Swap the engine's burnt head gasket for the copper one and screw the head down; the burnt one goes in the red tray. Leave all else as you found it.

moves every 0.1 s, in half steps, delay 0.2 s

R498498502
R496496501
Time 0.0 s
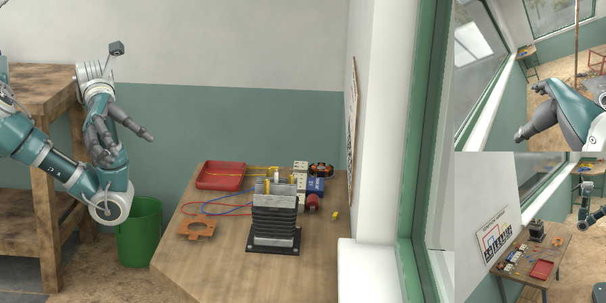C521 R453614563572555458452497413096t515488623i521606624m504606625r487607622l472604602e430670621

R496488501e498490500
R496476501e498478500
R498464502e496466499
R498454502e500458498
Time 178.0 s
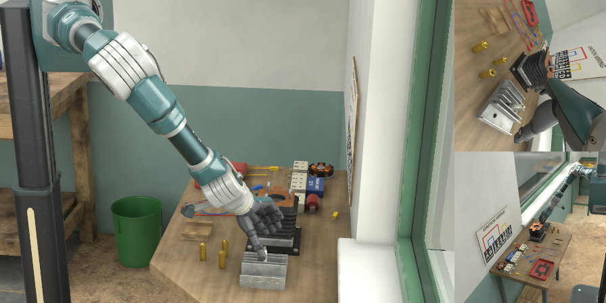C521 R520684594547588493516499599096t515488623i521606624m504606625r487606621l472605602e450574559

hold
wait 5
R498508500498498500500t500507501i500493501m500498500r500497500l500498501
R498520498498496500500t500512501i500487501m500492500r500492500l500494503
R498530498t500516501i500485501m500488500r500488500l500492504e503532506
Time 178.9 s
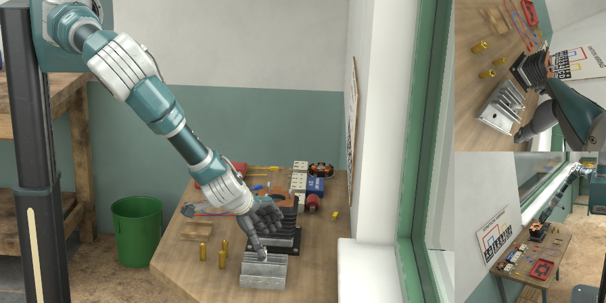C521 R520684594547588493516499599096t515488623i521606624m504606625r487606621l472604602e450574559

R498534498t500513500i500487500m500488500r500488500e497538505
R496534499t500513500i500487500m500488500r500488500l500496502e492540503
R498532500t500513500i500487500m500488500r500488500l501493503
R498528502t500514500i500487500m500488500r500488500l501488503
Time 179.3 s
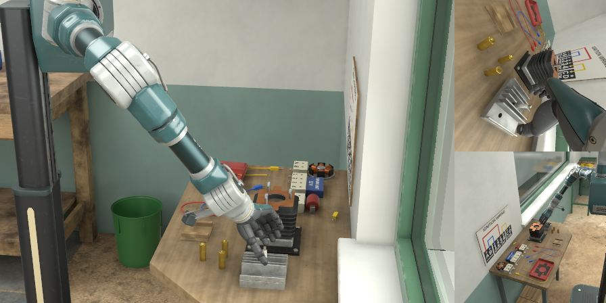C521 R520691593546588493514500599070t515506624i521587625m504593625r487592621l472596606e450581560

R498520502t500512500i500488500m500488500r500488500l500484502
R498514500t500509500i500502500m500488500r500488500l500487500
R498512498t500496500m500488500r500488500l500490500
Rt501506499i500493499m500499499r500497500l500495500
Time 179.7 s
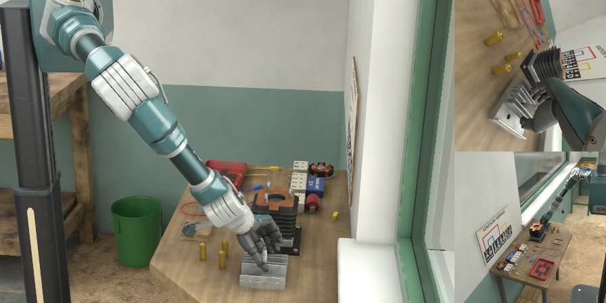C521 R520696594547588494514500599045t514518625i521577626m504578625r487577622l473581610e451585562

R498508498t503524495i499484498m500496498r500497499
Rt504540487i499477495m500493497r501499500
Rt505542485i499478494m500490497r501496499
Rt505542484i500475493m501488497l500498500
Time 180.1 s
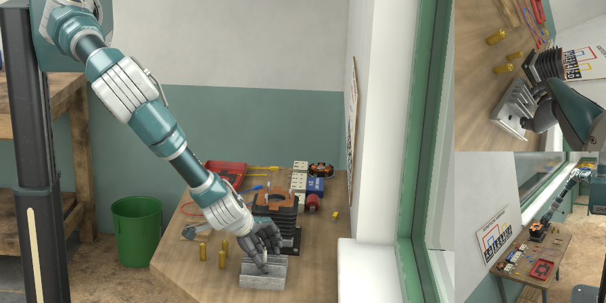C521 R520697593547588494514500599043t514518624i521576625m504576625r487572621l473574609e451586562

R496504501l500497500
R496492503
R496474503t504541484
R499442504
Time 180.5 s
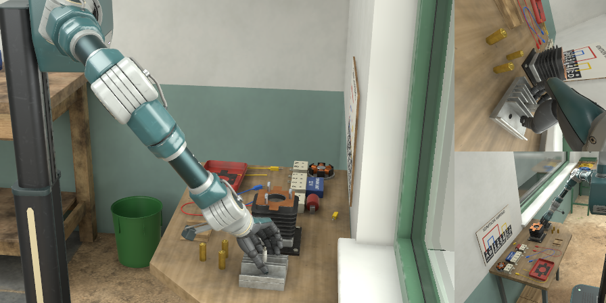C521 R520697593547588494514500599042t515520624i522576625m504577625r487572621l473572609e451586562

R499410508e476442475
R499386520e467436473
R500380528e468430477
R506382542e482432487
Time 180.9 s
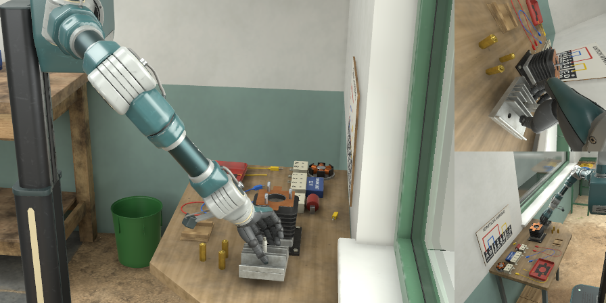C521 R520685594547588493514500599042t517520624i522576625m505576625r488572621l473571609e446575557

R508390553t501541484i498474493e491436497
R513398569e507442505
R512408579502500500500
R514422591e534448523
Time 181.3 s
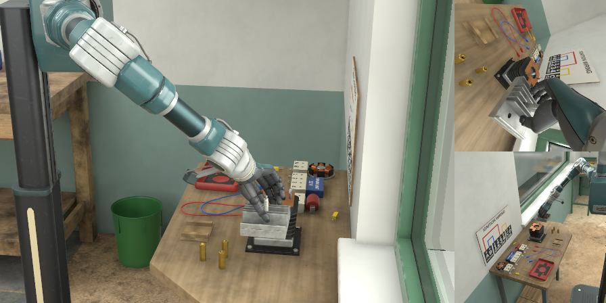C521 R521662602547588493514500599042t516520624i521576625m505576625r488572621l473571609e444562556

R515438597e545458531
R513462583e545474531
R509482561e536490525
R503496546e529500520
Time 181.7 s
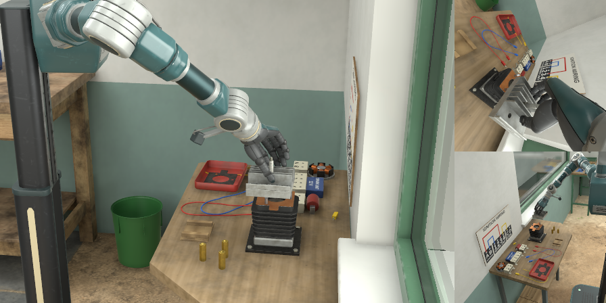C521 R525649620547588493514500599042t516520624i521576625m504576625r487572621l473571609e453551562

R503498544t500540484m500487496e532500523
R503498546e530500522
R502508540e527510518
R498520539502498502500e507556495
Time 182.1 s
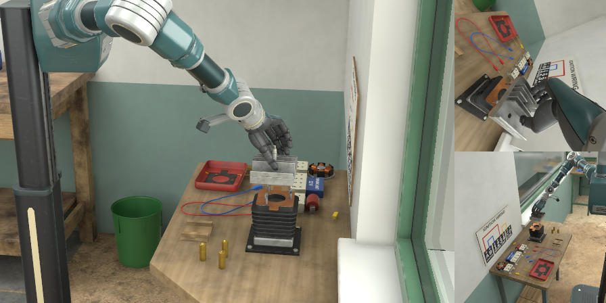C521 R527649629547588493514500599042t516520624i521576626m504576625r487572621l473571609e460549568

R496528529502500500500e481596469
R495528517e484586478
R497522509e495552493
R496520513e502530500
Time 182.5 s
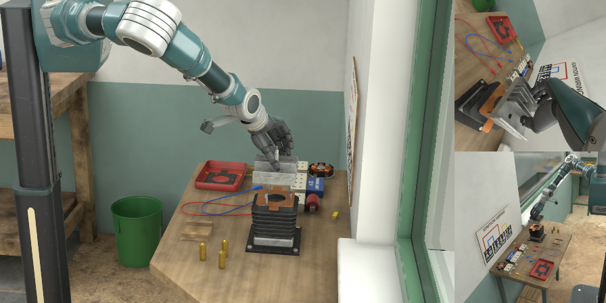C521 R528654635546588494514500599042t515520624i521576625m504577625r487572621l473571609e459563565

R496512511e502516502
Re502504502
hold
hold
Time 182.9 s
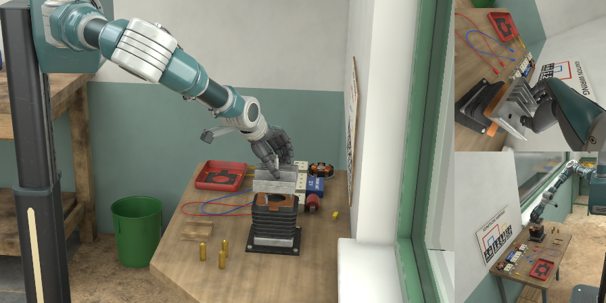C521 R529658636547588494514499599042t515520624i521576625m504576625r487572621l473571609e460568565

hold
hold
R495496507
hold
R493496507
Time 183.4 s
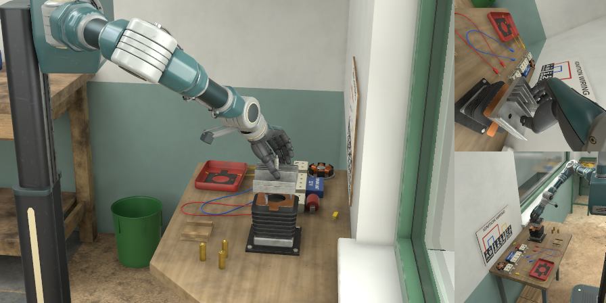C521 R529658636547588494514499599042t515520624i521576625m504576625r487572621l473571609e459568565

hold
Rt500540485
hold
R495496505
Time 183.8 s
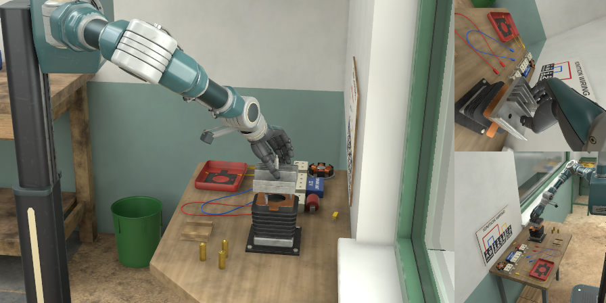C521 R528658636547588494514499599042t515520624i521576625m504576625r487572621l473571609e459568565

R496502503498498500500
R496506501496496501500
R498506500e511492508
R496504503
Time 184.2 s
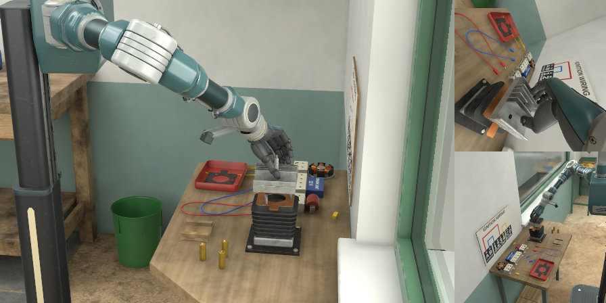C521 R528659636546588494513501599042t514520624i521576625m504577625r487573621l473571609e461567566

R494506503
R493506505
R495506505e493524497
R495506505e493528497
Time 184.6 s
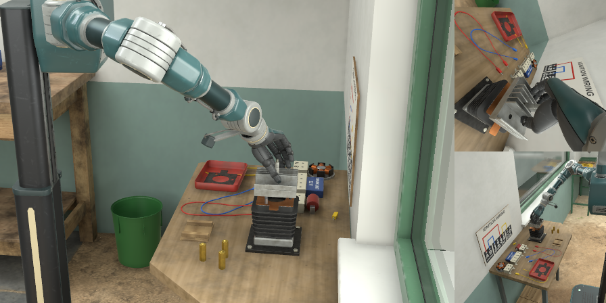C521 R529661635547588494512501599042t514520624i521576625m504577625r487573621l473571609e461568566

R496506503e496522499
R495506505e498518500
R495504505e498514500
R495506505e498514500
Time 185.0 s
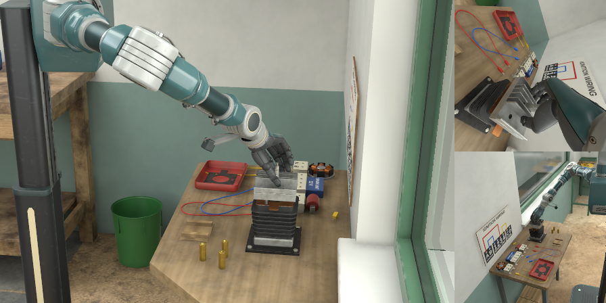C521 R529663635546588493512501599042t514520624i521576625m504577625r487573621l473571609e459573565

R495506505e498514500
R497506505
R494506503
R495506505
